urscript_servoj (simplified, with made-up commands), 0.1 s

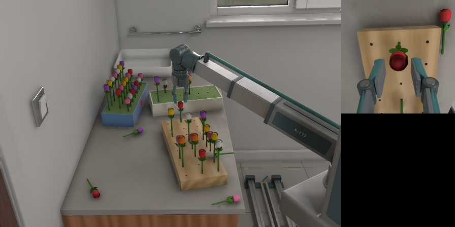R joints -20 105 158 161 -3 -101 -141, 774 254 173, 8 -3 -100, -34 -94 0, 34. Torso joints 687. Base. Camera -567 1048 983, 76 -42 -49, -50 -87 -3
servoj([-0.3540, 1.8321, 0.158, 0.161, -0.0576, -1.7658, -2.4569])
rq_move(165)
set_torso([0.687])
set_base([0.000, 0.000, 0.0000])

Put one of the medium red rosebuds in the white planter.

servoj([-0.3541, 1.8082, 0.156, 0.159, -0.0581, -1.7406, -2.4555])
